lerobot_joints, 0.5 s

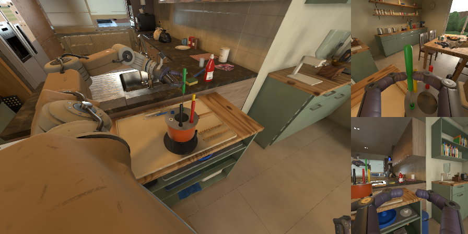R joints -5 33 -14 111 -17 21 125, 429 -159 225, 66 71 25, 74 -67 -6, 23, tips 0 -20 130, 0 19 130. L joints 50 89 -44 85 -40 59 148, 423 423 340, 48 -83 -27, -87 -50 -1, 8, tips 0 13 130, 0 -11 130. Torso joints 535. Base. Head 50 42. Camera 71 66 591, 47 57 -67, 77 -64 0
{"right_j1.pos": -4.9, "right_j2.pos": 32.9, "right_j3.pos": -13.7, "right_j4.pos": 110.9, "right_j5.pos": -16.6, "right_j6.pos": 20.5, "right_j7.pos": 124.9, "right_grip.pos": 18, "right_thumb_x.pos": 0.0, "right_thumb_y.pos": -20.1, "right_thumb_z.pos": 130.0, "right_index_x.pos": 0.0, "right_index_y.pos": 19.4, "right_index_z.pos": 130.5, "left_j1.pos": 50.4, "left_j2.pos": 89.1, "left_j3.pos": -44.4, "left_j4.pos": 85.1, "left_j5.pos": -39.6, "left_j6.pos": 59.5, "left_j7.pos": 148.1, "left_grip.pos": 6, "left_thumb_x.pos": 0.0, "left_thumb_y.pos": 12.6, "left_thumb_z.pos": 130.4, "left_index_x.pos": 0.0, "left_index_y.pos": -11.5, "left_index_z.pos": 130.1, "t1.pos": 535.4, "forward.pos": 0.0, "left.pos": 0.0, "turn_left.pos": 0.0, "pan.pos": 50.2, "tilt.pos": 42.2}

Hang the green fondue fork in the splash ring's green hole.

{"right_j1.pos": -4.9, "right_j2.pos": 32.9, "right_j3.pos": -13.7, "right_j4.pos": 110.9, "right_j5.pos": -16.6, "right_j6.pos": 20.5, "right_j7.pos": 124.9, "right_grip.pos": 18, "right_thumb_x.pos": 0.0, "right_thumb_y.pos": -20.0, "right_thumb_z.pos": 130.0, "right_index_x.pos": 0.0, "right_index_y.pos": 19.5, "right_index_z.pos": 130.4, "left_j1.pos": 48.9, "left_j2.pos": 89.5, "left_j3.pos": -45.2, "left_j4.pos": 85.6, "left_j5.pos": -36.5, "left_j6.pos": 59.6, "left_j7.pos": 149.0, "left_grip.pos": 0, "left_thumb_x.pos": 0.0, "left_thumb_y.pos": 5.7, "left_thumb_z.pos": 126.9, "left_index_x.pos": 0.0, "left_index_y.pos": -0.7, "left_index_z.pos": 123.2, "t1.pos": 535.4, "forward.pos": 0.0, "left.pos": 0.0, "turn_left.pos": 0.0, "pan.pos": 50.0, "tilt.pos": 42.2}
